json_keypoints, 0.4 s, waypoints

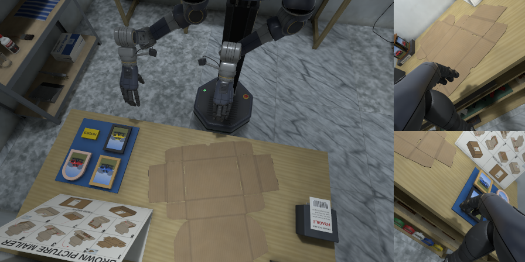R 464 -397 941, -4 0 -100, 100 7 -4, 96, tips 15 -12 123, 21 106 124, 4 106 125, -13 107 122, -28 104 102. L 465 -37 930, 0 0 -100, -100 0 0, 96, tips 15 12 123, 21 -106 124, 4 -106 125, -13 -107 122, -28 -104 102. Base. Camera 898 -29 1668, -38 -9 -92, -19 98 -2
{"right": {"points": [468.8, -396.0, 1060.6, 406.1, -400.7, 943.0, 521.7, -392.3, 938.3], "thumb": [15.0, -12.1, 123.0], "index": [21.1, 105.6, 124.2], "middle": [4.0, 106.3, 125.3], "ring": [-12.5, 106.7, 121.6], "little": [-28.1, 104.4, 102.2]}, "left": {"points": [465.2, -36.9, 1050.4, 407.0, -36.7, 930.5, 523.0, -36.7, 930.3], "thumb": [15.1, 12.0, 123.1], "index": [21.1, -105.7, 124.2], "middle": [4.0, -106.2, 125.3], "ring": [-12.5, -106.9, 121.5], "little": [-28.1, -104.4, 102.2]}, "base": [0.0, 0.0, 0.000]}

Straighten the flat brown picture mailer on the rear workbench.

{"right": {"points": [612.9, -314.3, 1039.2, 542.9, -333.3, 927.4, 654.0, -303.6, 912.8], "thumb": [14.9, -12.0, 123.1]}, "left": {"points": [465.0, -36.7, 1050.5, 406.7, -36.4, 930.6, 522.7, -36.5, 930.3]}, "base": [0.0, 0.1, 0.000]}
